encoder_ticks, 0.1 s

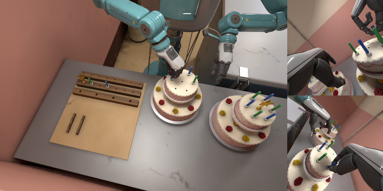R joints 85 18 -82 81 79 -55 5, 535 30 255, 1 4 -100, 53 85 4, 0, tips 15 38 125, 16 58 126, 7 44 65. L joints 48 53 -64 131 0 -79 82, 493 209 235, 47 -3 -88, -88 -14 -46, 38, tips 15 -11 124, 15 -83 126, 6 -44 74. Torso joints 409. Base. Camera 948 3 842, -44 -10 -89, -22 98 0
3019,2252,1111,2967,2945,1426,2106,0,15,38,125,16,58,126,7,44,65,2592,2655,1321,3544,2051,1150,2978,38,15,-11,124,15,-83,126,6,-44,74,409,0,0,2048

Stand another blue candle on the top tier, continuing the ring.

3024,2252,1113,2969,2948,1421,2107,0,15,36,125,16,59,126,7,44,65,2593,2655,1321,3545,2051,1149,2978,38,15,-10,124,15,-83,126,6,-44,74,409,0,0,2048
